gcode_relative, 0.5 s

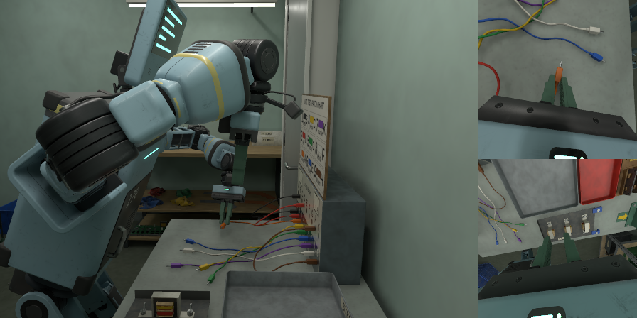R 396 -344 349, -12 1 -99, -1 -100 0, 25. L 348 188 57, -13 -49 -86, -96 26 0, 11. Base. Camera 399 -987 508, 0 98 -19, 100 0 0

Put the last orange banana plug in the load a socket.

T2 G91 G1 X45.4 Y33.3 Z109.3 A0.3 B0.1 C41.7 S0.0
M100 (base) -0.3 0.0 0.0
